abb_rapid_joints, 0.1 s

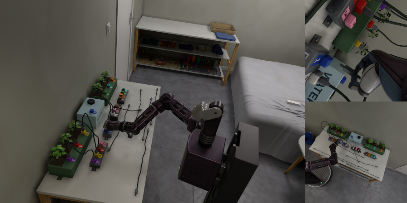R joints 91 40 -121 102 -12 -59 36, 646 -175 120, 80 -56 -21, 57 82 -1, 0, tips 15 27 90, 16 42 91, 5 37 53, -8 36 47, -18 35 43. Torso joints 581. Base. Camera 77 785 1075, 24 -79 -57, -92 -37 12
MoveAbsJ [91.4,40.3,-121.1,101.8,-12.3,-59.3,35.9], vmax, fine, tool0;
g_MoveTo 0.0;
Set_thumb [14.8,27.5,90.5];
Set_index [16.1,42.1,91.3];
Set_middle [5.4,37.4,53.0];
Set_ring [-8.3,35.6,47.2];
Set_little [-18.5,35.2,43.0];
Set_torso [581.3];
Set_base [0.0,0.0,0.0];

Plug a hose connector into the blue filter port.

MoveAbsJ [89.9,39.8,-120.6,97.8,-14.1,-56.7,37.5], vmax, fine, tool0;
Set_thumb [16.7,44.3,81.5];
Set_index [19.6,27.1,79.8];
Set_middle [5.3,36.9,53.2];
Set_ring [-8.4,34.8,47.8];
Set_little [-18.0,34.8,43.0];
Set_base [0.0,-0.1,0.0];
